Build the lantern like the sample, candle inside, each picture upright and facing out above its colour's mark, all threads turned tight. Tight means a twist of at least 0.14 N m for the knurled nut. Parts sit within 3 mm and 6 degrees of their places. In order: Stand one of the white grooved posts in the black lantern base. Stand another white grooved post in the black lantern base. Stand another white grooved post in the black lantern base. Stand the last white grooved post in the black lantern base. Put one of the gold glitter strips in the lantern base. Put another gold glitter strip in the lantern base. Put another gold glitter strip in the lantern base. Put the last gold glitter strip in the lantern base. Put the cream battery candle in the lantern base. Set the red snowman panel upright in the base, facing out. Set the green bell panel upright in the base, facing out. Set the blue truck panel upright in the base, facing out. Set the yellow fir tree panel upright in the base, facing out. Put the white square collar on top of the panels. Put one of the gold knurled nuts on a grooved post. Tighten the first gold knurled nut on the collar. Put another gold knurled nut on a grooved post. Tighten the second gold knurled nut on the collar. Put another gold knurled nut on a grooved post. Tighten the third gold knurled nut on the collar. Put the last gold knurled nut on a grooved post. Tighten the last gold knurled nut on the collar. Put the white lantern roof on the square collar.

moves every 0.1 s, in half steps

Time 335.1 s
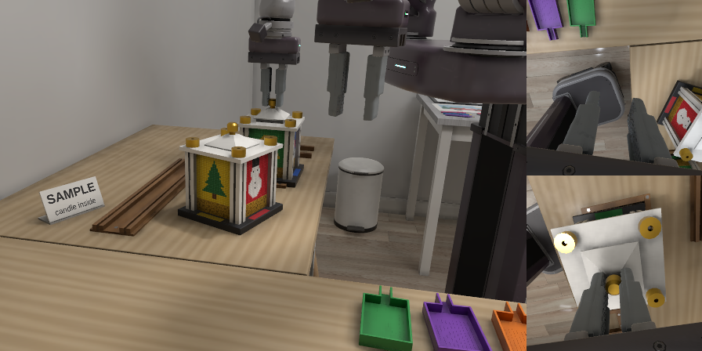C518 R505542487501600500402500521017e538425505 L527527391500600501410500544032e559411414

hold
hold
hold
R501498502500500500513
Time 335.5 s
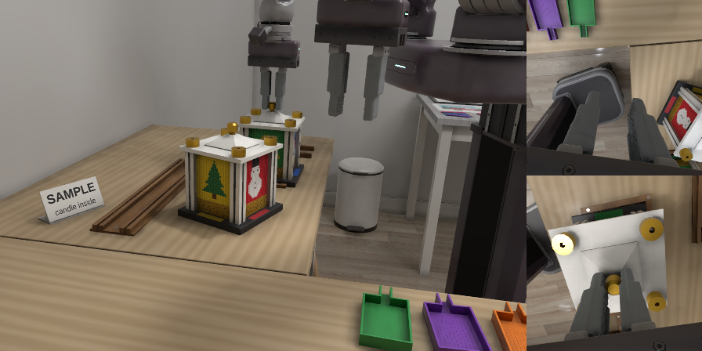C518 R505543487501600500402500520017e537426505 L527527391500600501410500544032e559411414

hold
hold
R504500502
hold
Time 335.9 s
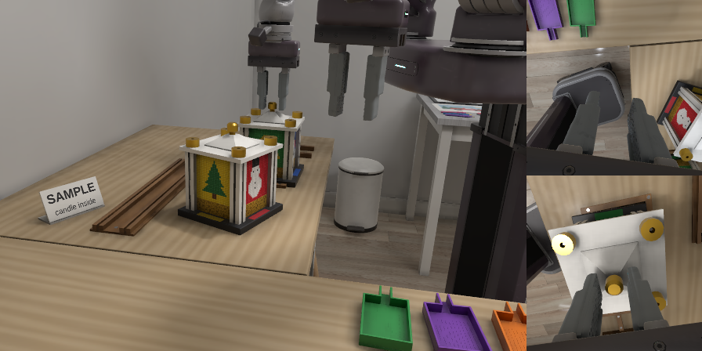C518 R505543487501600500402501520030e537426505 L527527391500600501410500544032e559411414

hold
R501498502
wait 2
R501480502500500500530
R502460506
R501446530
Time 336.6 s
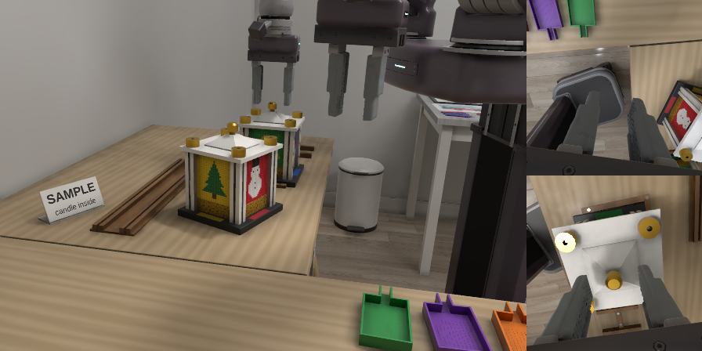C518 R505539487501600500402501520060e539424506 L527527391500600501410500544032e559411414

R498442555
R496450575
R496460588
R496466588
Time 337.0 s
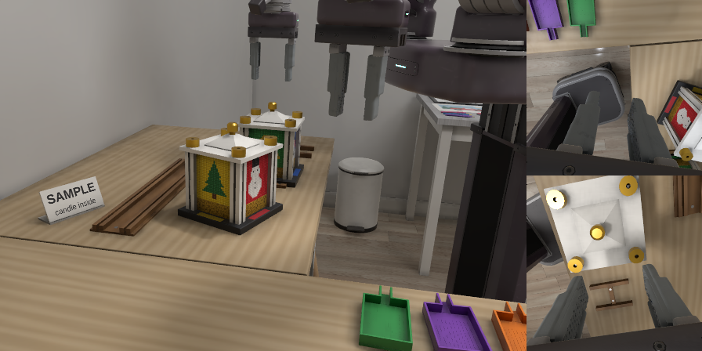C518 R504529501500600500402501520060e545417516 L527527391500600501410500544032e559411414

R495470581
R498480561
R500486541
hold
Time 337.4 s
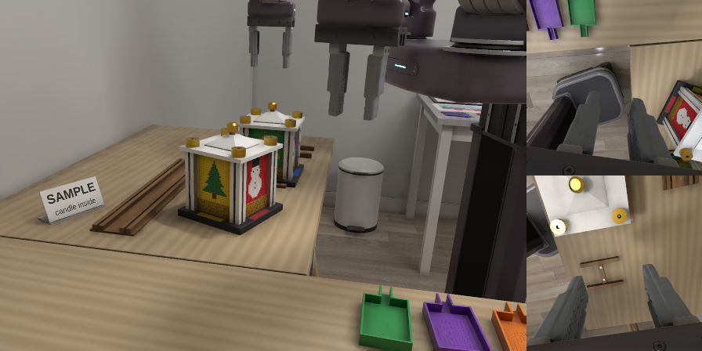C518 R503524514501600500402501520060e548414522 L527527391500600501410500544032e559411414

hold
R501500502
hold
hold
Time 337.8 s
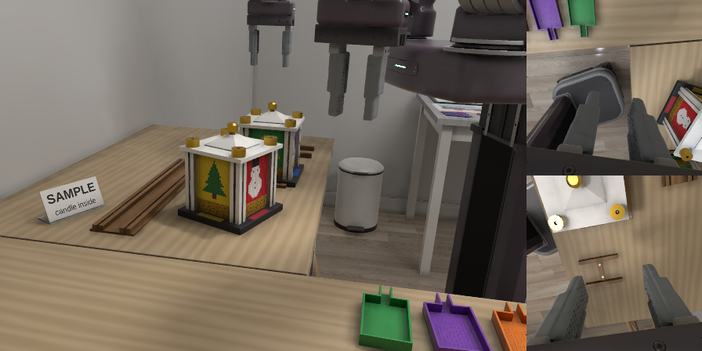C518 R503524514501600500402501520060e548414523 L527527391500600501410500544032e559411414

hold
hold
hold
hold
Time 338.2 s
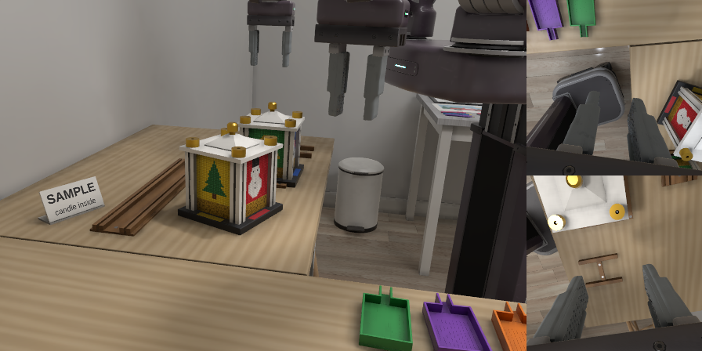C518 R503524514501600500402501520060e548414522 L527527391500600501410500544032e559411414

hold
hold
hold
hold
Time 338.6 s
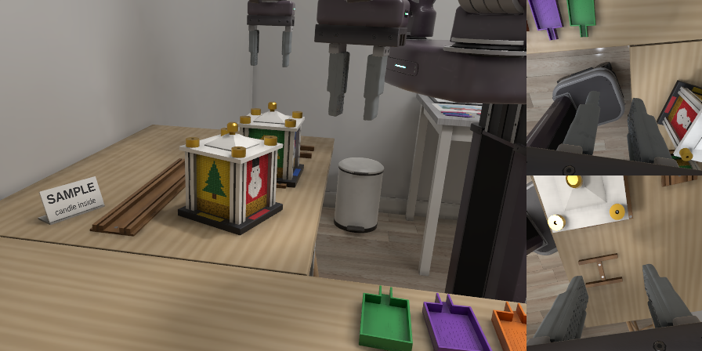C518 R503524514501600500402501520060e548414522 L527527391500600501410500544032e559411414

done
